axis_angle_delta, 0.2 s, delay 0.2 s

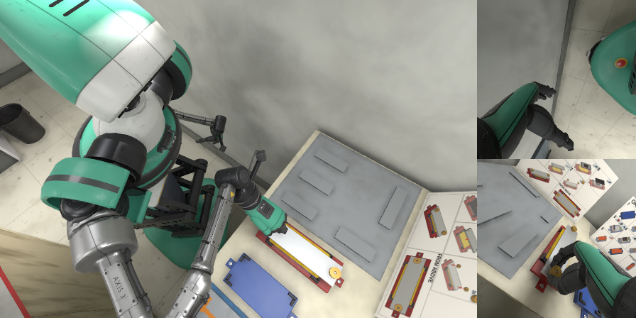R 427 -152 912, 1 0 -100, 90 -44 1, 17, tips 18 31 124, 24 61 124, 6 66 125, -10 43 56, -22 42 51. L 97 309 604, -80 -2 -60, -51 -51 70, 96, tips 15 12 123, 21 -106 124, 4 -106 125, -13 -107 122, -28 -104 102. Base. Camera 385 -340 1574, -10 50 -86, 99 13 -4

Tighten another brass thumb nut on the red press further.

right position: -0.1 -0.2 -0.1; rotation: 0.02 0.04 -1.00 14.0; gripper: 0.2; thumb: 0.1 2.4 -1.0; index: -0.3 -1.1 -0.4; middle: -0.1 -1.6 -0.6; ring: 0.0 0.0 0.0; little: 0.1 -0.1 0.0
left position: 0.0 -0.1 0.1; rotation: 0.82 -0.55 0.11 0.1
base: 0.0 0.0 0.0
